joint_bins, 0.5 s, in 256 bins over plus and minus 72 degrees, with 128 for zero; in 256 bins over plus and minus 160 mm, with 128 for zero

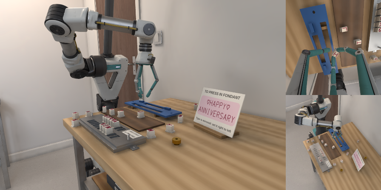R joints 143 24 -114 98 -55 84 12, 509 -10 93, -9 -5 -100, -62 -78 9, 26, tips 0 -19 200, 17 10 200, -17 10 200. Torso joints 144. Camera 1302 -502 268, -84 52 -19, 53 85 -4

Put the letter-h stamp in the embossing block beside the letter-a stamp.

127 135 113 102 127 140 136 35 128 128 128 128 127 127 128 127 127 128
